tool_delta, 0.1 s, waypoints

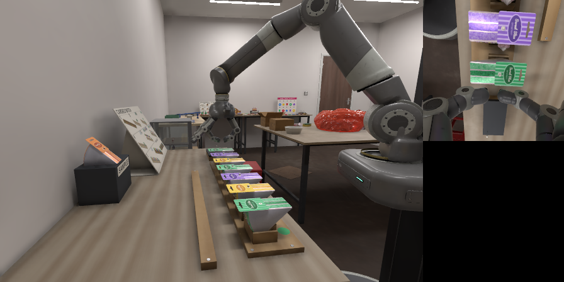R 43 179 912, -1 100 -1, -99 -1 -13, 12, tips 0 -19 158, 30 125 157, 0 17 160, -30 124 157. Base. Camera 1071, 0 19 98, 100 1 0

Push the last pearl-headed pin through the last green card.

R399497499500500499501t500500501i500500500m500500500r500500500 B501500500
